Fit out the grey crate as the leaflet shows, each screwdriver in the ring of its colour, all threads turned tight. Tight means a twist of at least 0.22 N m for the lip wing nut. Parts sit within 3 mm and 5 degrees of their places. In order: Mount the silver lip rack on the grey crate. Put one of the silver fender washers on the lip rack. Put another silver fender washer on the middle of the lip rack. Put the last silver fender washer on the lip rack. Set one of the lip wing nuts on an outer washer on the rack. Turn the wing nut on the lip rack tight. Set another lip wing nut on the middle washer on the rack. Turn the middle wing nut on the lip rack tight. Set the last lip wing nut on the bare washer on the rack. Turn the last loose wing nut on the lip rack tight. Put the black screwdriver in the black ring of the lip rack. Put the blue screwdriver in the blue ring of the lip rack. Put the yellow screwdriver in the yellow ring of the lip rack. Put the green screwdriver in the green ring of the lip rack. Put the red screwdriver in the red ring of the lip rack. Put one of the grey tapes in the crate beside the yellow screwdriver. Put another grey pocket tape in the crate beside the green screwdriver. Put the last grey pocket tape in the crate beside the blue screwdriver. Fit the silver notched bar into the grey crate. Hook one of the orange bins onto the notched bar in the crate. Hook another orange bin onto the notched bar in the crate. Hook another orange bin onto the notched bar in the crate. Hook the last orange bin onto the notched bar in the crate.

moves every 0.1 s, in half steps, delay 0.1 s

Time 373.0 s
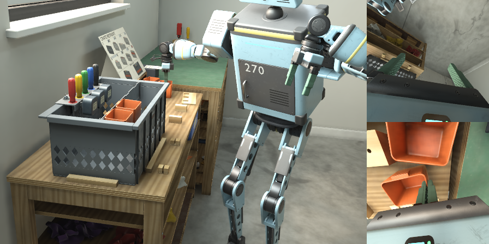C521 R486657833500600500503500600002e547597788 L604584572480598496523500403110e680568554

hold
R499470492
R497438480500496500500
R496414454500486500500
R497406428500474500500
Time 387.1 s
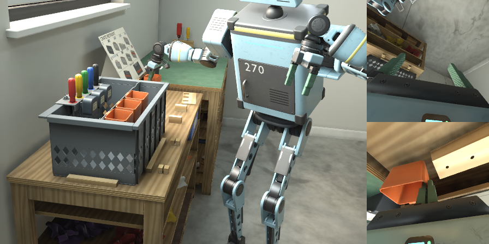C521 R462650824471595511462500407002e546603784 L604584572480598496523500403110e680567554

R523404426500498500500
R511422398
R505438378498496498500
R502448371498494500500
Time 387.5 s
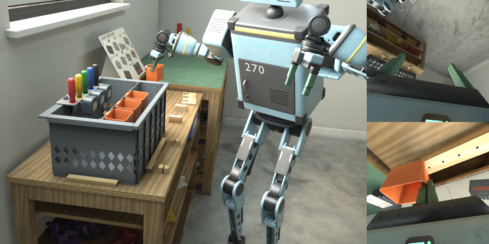C521 R466631807471595512463500407002e554600786 L604584572480598496523500403110e680567554

R501454369
R503456367498496500500e485478510
R503456365498494498500e477448523
R503458367500494498500e462448521
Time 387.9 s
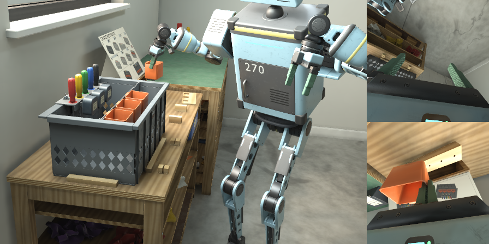C521 R467620776471595510467500406002e552595788 L604584572480598496523500403110e680567554

R503456367500494498500e446446517
R503456367498494500500e428446507
R503456367498494500500e413462495
R503456367498494500500e402448490
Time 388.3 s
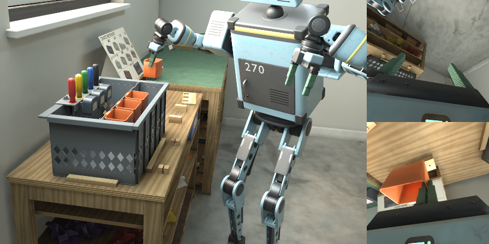C521 R467610747471595509471500404002e537585790 L604584572480598496523500403110e680567554

R501456367498494498500e388440478
R503456367500494498500
R501454367500494500500
R503456367500494500500
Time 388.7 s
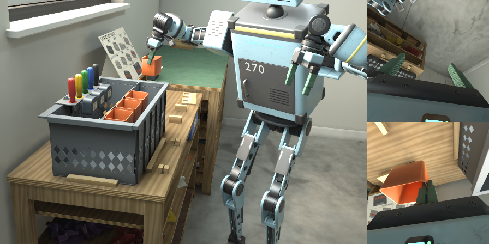C521 R467601719471595507475500403002e511574782 L604584572480598496523500403110e680567554

R503456369498496500500
R504458370498496500500
R503462369500494500500
R503468369500494500500
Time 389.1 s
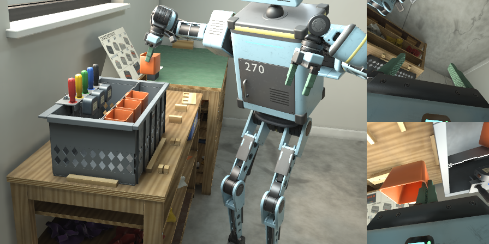C521 R468593694471596506477499403002e493565767 L604584572480598496523500403110e680567554

R503480365498494500500
R503496365498494500500
R503518367
R501538379498496500500
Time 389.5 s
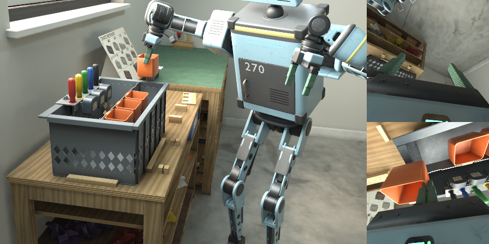C521 R468591662471596505481499402002e476549734 L604584572480598496523500403110e680567554

R497566414e484486421
R494584450e490500455
R492576483e496512482
R494554499500498500500e496520501
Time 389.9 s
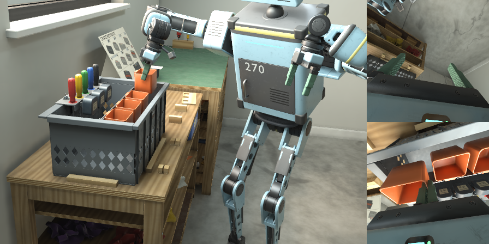C521 R468604649471596504482499402002e474547723 L604585571480598496523500403110e680567554

R496526502e499510504
hold
hold
R500502502
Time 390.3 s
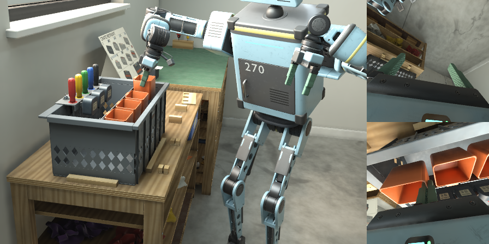C521 R467609649471596504483498401002e474549722 L604584572480598496523500403110e680567554

hold
R500504502
R499508504
R497510504
R496510502
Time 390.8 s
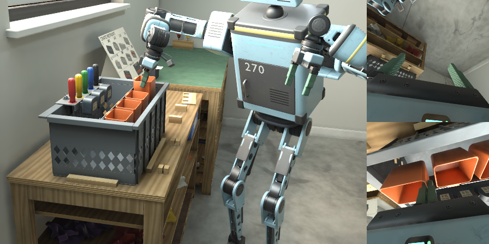C521 R467610649471596504483499401002e474550723 L604584571480598496523500403110e680567554

R498510502
R498510502
R500510500e500494500
R500510500e501486496
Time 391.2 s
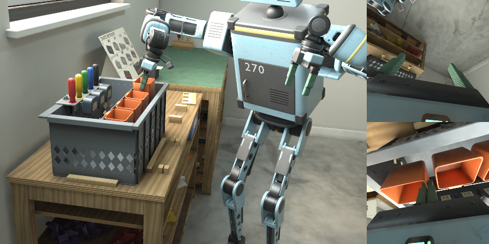C521 R466613650471596504483499401002e474550723 L604584571480598496523500403110e680567554

R500510500
R500510500
R500512500
R500510500
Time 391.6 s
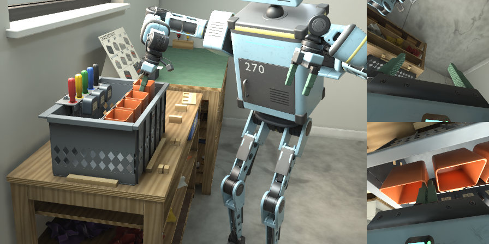C521 R466615650471596504483499401002e474549722 L604584572480598496523500403110e680567554

R500510500
R500510500
R500510500
R500510500
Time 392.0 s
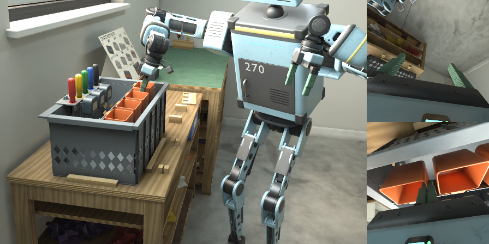C521 R466617650471596504483499401002e474550722 L604584572480598496523500403110e680567554

R500512500
R500510500
R500500500
hold
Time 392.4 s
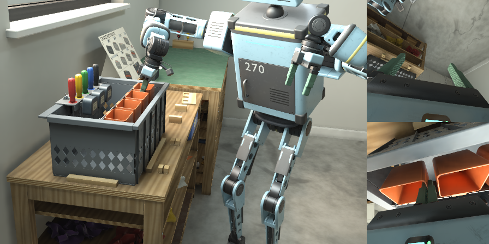C521 R466619650470595504483499401002e474550721 L604584572480598496523500403110e680567554

hold
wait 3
R500500500
R500500498
hold
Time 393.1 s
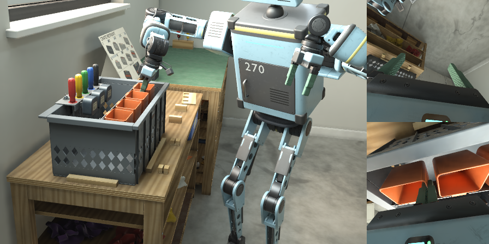C521 R466619649471596504483499402002e474550722 L604584572480598496523500403110e680567554

hold
hold
R500500500500500500511
hold
hold
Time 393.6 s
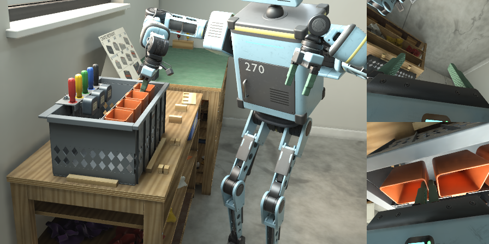C521 R466619649471596504483499402013e474550721 L604584572480598496523500403110e680567554

hold
R504486499
R512458498
R509428493499500496500
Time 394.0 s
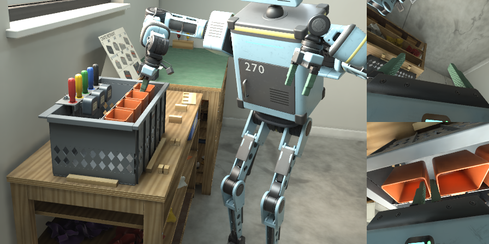C521 R467615649471596504483499401013e474549722 L604584572480598496523500403110e680567554

R496406484498500488500
R478394471497500480540e505470489
R462392456497500474540e504470467
R457402449498500472540e505466447
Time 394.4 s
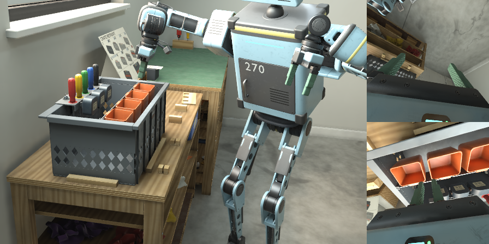C521 R465596645481598502483499401027e475543721 L604584572480598496523500403110e680567554

R460416453499500476540e507468443
R467434462498500482540e506480449
R474454473496500488540
R484478486499500494532
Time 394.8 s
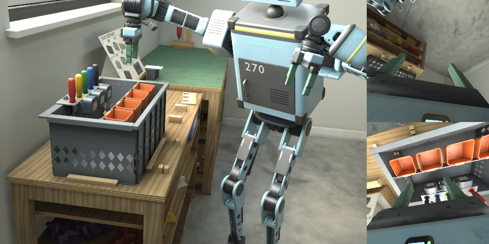C521 R457579636498600500484500401085e476537710 L604584571480598496523500403110e680567554

R493490495
R500498500500502500500
hold
R500500500500500500500
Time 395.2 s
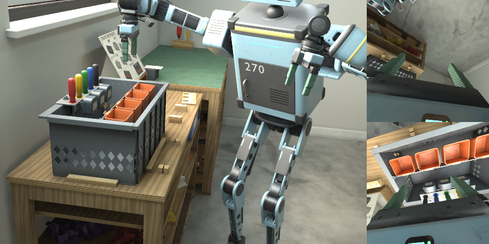C521 R456577635500600500483500401110e476536707 L604584571480598496523500403110e680567554

hold
hold
hold
hold
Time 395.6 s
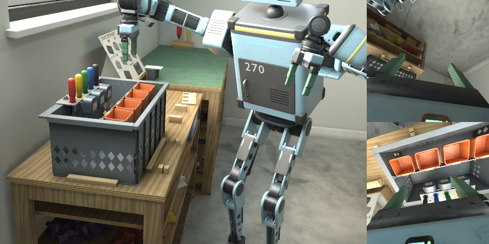C521 R455577635500600500483500401110e476536707 L604584571480598496523500403110e680567554

hold
hold
hold
